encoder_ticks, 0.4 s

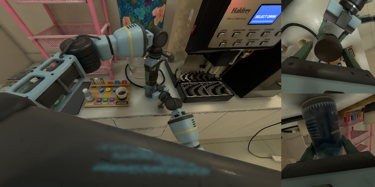R joints 28 -1 -29 88 45 -31 146, 547 73 94, 66 73 -14, -74 67 1, 74. L joints 101 11 -91 64 93 -92 -63, 545 68 185, 0 2 -100, -90 43 1, 90. Torso joints 519. Base. Head 15 49. Camera 84 20 540, 64 17 -75, 25 -97 0
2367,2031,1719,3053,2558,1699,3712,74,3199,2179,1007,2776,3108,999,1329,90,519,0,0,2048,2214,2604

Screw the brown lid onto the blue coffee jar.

2365,2033,1717,3051,2563,1704,3709,64,3204,2177,993,2771,3122,1007,1849,90,520,0,0,2048,2216,2604
